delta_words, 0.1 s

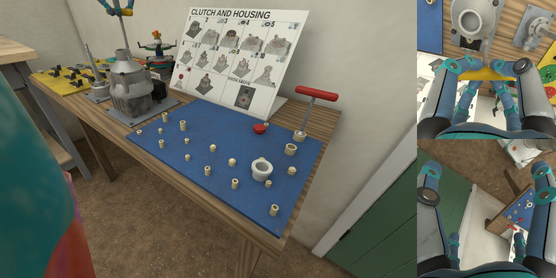R 394 -212 -61, 0 100 0, -68 0 73, 126, tips 0 -73 123, 72 0 123, 0 72 123, -72 0 123. L -236 24 583, -1 100 1, -93 -1 -37, 18, tips 0 15 122, 16 0 122, 0 -17 122, -16 0 122. Base. Head 47 37. Camera 1089, 0 61 79, 100 0 0

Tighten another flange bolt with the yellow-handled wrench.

R right 0 L right 0 tipaway 0 close 15t498483490i482507490m493521488r524506485 B500500500 E500500
